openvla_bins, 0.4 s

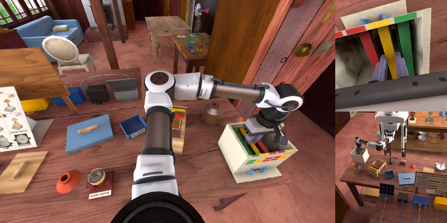R 337 120 539, 0 71 70, -99 10 -11, 18. Base. Camera 599, 0 -71 -70

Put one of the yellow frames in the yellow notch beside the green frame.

128 128 129 128 128 128 77 128 128 128
